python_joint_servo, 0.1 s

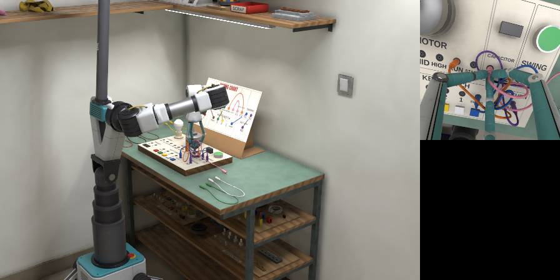R joints 114 31 -110 101 -77 77 -7, 498 -47 902, 1 0 -100, -30 -95 -1, 1, tips 0 -9 198, 8 4 198, -3 1 198. Torso joints 279. Base. Camera -1109 -2289 1935, 57 75 -34, 79 -61 0
arm.servo_j([1.988, 0.548, -1.918, 1.763, -1.339, 1.348, -0.123])
arm.gripper.move(0.001)
arm.move_thumb(0.000, -0.009, 0.198)
arm.move_index(0.008, 0.004, 0.198)
arm.move_middle(-0.003, 0.001, 0.198)
torso.move(0.279)
base.move(0.000, 0.000, 0.000)

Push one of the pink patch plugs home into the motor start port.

arm.servo_j([1.973, 0.547, -1.926, 1.761, -1.352, 1.336, -0.123])
arm.gripper.move(0.000)
arm.move_thumb(0.000, -0.006, 0.197)
arm.move_index(0.003, 0.002, 0.197)
arm.move_middle(0.002, -0.001, 0.196)
